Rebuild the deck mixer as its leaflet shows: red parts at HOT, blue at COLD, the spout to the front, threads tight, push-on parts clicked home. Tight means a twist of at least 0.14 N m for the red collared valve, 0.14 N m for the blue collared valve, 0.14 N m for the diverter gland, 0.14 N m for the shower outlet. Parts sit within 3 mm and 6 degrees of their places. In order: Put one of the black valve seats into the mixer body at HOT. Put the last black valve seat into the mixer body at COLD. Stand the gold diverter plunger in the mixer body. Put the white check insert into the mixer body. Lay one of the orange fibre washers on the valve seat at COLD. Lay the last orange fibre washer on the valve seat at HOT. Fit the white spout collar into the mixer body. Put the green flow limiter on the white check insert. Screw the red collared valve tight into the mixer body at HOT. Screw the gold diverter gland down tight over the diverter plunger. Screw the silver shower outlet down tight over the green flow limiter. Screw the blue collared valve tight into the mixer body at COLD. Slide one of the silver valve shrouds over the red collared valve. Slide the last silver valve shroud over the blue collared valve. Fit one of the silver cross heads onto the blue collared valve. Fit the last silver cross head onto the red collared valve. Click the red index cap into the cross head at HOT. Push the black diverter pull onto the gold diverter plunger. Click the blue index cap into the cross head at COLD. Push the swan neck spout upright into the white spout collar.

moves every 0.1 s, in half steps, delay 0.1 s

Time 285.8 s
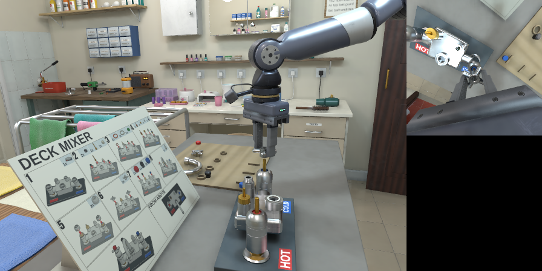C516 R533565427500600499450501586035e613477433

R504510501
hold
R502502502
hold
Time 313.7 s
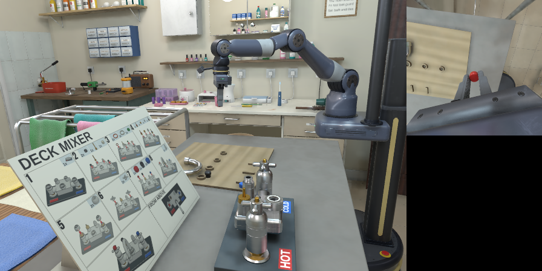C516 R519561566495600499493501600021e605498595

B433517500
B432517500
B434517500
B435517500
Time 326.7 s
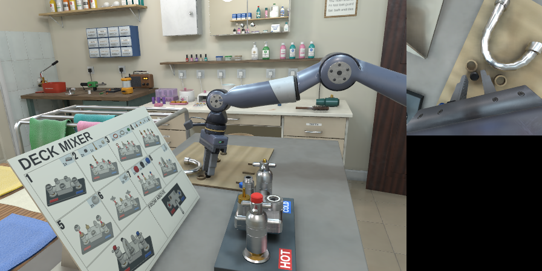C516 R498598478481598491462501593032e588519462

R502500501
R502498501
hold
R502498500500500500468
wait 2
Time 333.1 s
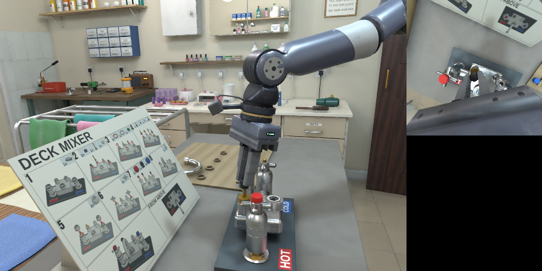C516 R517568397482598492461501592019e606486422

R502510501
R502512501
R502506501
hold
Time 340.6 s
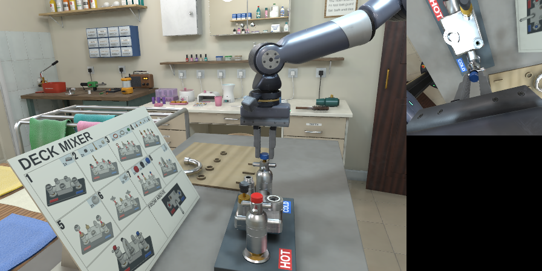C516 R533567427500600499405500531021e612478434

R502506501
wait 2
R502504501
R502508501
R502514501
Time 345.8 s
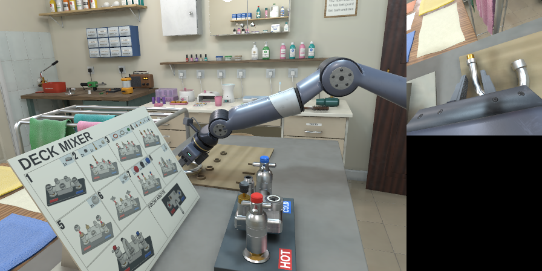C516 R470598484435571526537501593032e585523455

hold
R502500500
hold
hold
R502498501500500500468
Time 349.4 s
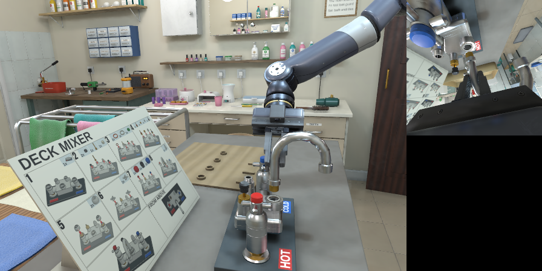C516 R533561401479567429596500472019e616475440

hold
hold
hold
R502498501
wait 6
R502510501498500499500
R502522501
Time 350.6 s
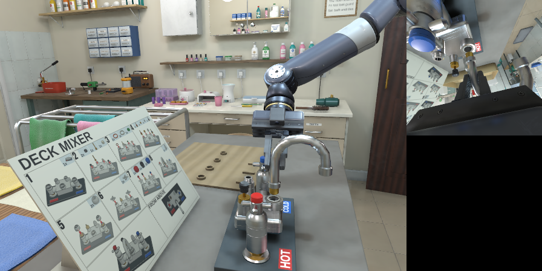C516 R533562401479567429596500472019e615476440

R502522501
R502514501
hold
hold
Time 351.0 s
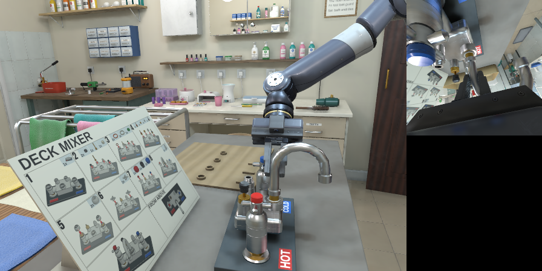C516 R533567401480567428596500472019e613477441

hold
R502502501
R502508501
R502510501
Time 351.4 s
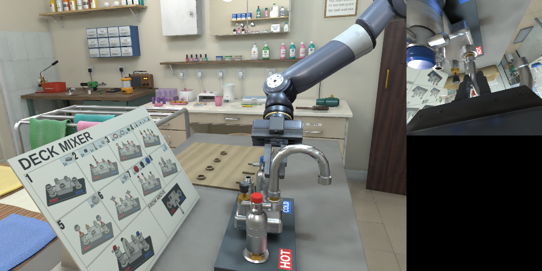C516 R533568401480567428596500472019e613478441

R502508501
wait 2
R502504500
R502508500
R501512498
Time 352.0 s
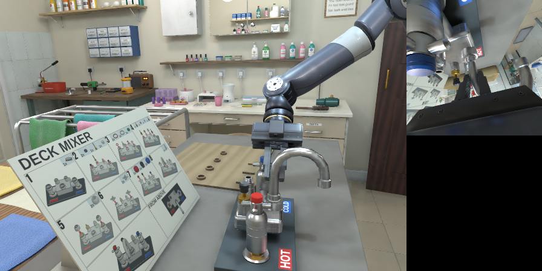C516 R533569401479566428596500472019e612478441

R501514496
hold
hold
hold
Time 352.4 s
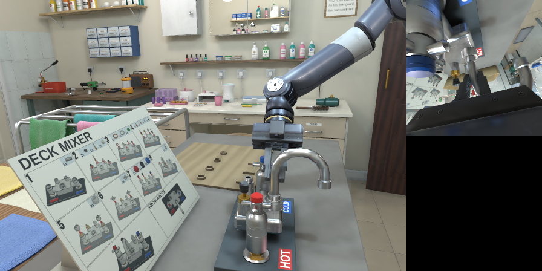C516 R533569401479566428596500472019e612478441

R500504500
R501496504
R503494503
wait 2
R502494501501500498515
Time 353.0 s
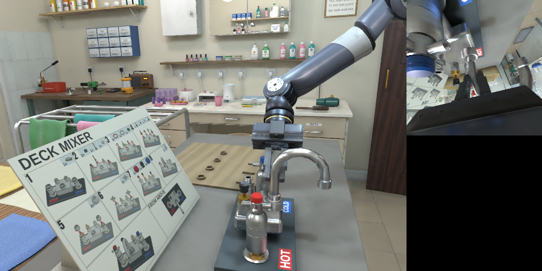C516 R533569401479566428596500472019e612478441

hold
hold
R502500501
hold
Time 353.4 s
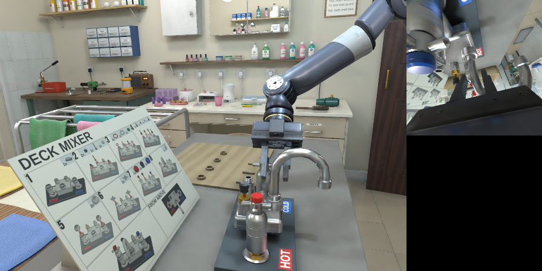C516 R533568401480567429596499472034e612478441

hold
hold
R506486515
R510468533
R517442553
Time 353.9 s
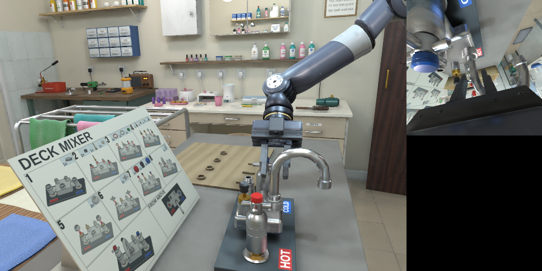C516 R534565404480567429596499472034e614476442

R522422565
R521410561
R515410546
R509428527
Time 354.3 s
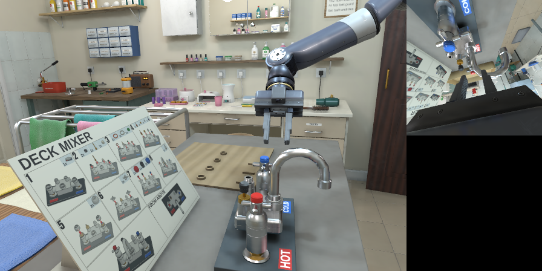C516 R537547416480567429596500472034e624470446

R505456513
R503478503
R502492501
hold
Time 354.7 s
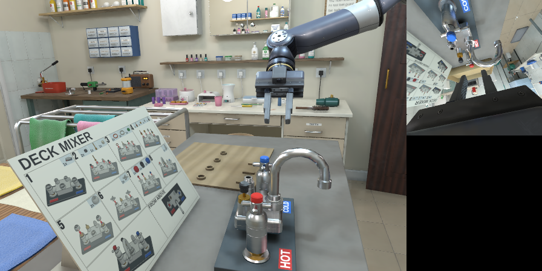C516 R538541418480567429596499472034e626468447

hold
hold
hold
hold
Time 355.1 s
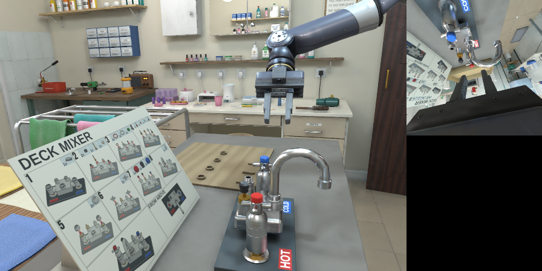C516 R538541418480567429596499472034e626468447

R502500500
hold
hold
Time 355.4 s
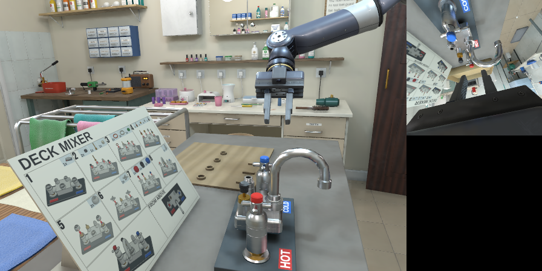C516 R538541418480567429596499472034e626468447

hold
hold
hold
hold
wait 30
done
